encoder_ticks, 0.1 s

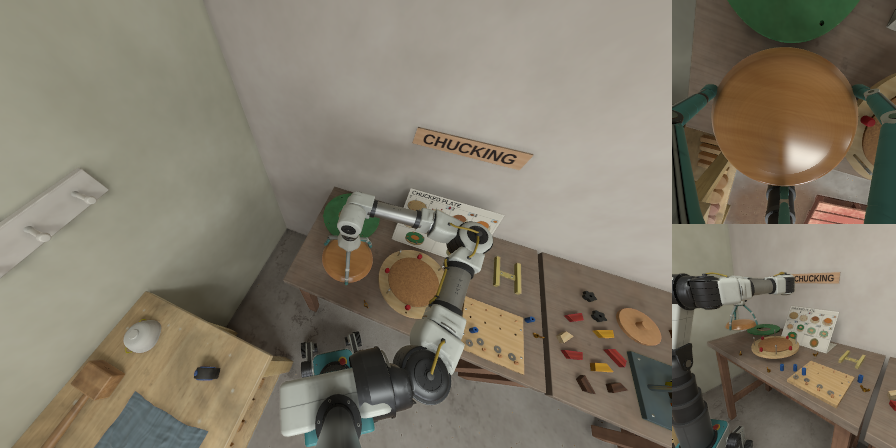R joints 98 47 -91 110 -86 91 17, 455 -128 128, 0 0 -100, -69 -72 -1, 175, tips 0 -109 191, 95 56 191, -96 56 190. Torso joints 331. Base. Head -10 58. Camera 90 -18 1006, 52 -9 -85, -17 -98 0
3162,2578,1017,3301,1068,3087,2244,175,0,-109,191,95,56,191,-96,56,190,331,0,0,2048,1934,2707

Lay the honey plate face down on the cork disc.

3165,2695,1026,3370,1074,3105,2197,175,0,-83,199,60,37,202,-61,33,201,331,0,0,2048,1935,2708
